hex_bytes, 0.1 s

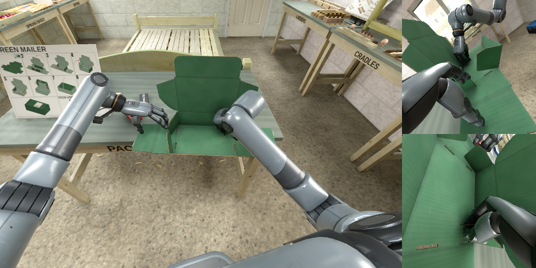R 105 501 471, 30 93 22, -81 13 57, 0, tips 15 38 123, 24 51 124, 6 51 123, -13 49 120. L -191 473 461, 27 96 3, -96 28 -8, 90, tips 17 6 124, 28 -100 125, 6 -100 125, -17 -100 121. Base. Head -15 48. Camera 1303, 0 74 67, 100 0 0

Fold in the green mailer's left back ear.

800800800800800800FFF80080080080080080080080080080080080087674C83080080080011E800800800800800800800800800800800800800800800800800
